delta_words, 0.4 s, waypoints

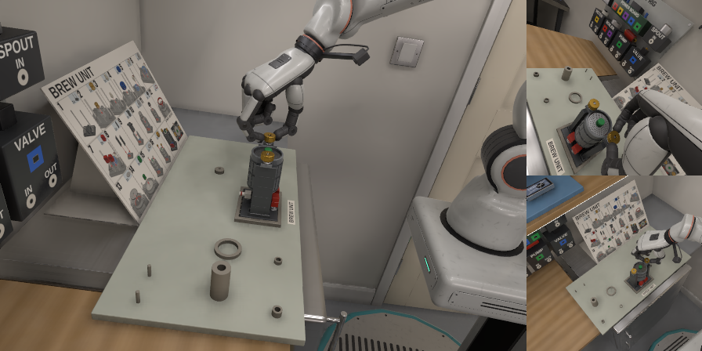R 49 334 713, 0 100 0, -89 0 -45, 11, tips 24 43 155, 25 87 157, 9 63 98, -14 58 88, -31 58 80. Base. Camera 1342, 6 51 86, 99 -12 0

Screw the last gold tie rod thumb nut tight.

R down 1 tipaway 0 close 3t485504499i515497499m500500499r500500499l501500499 B500500500
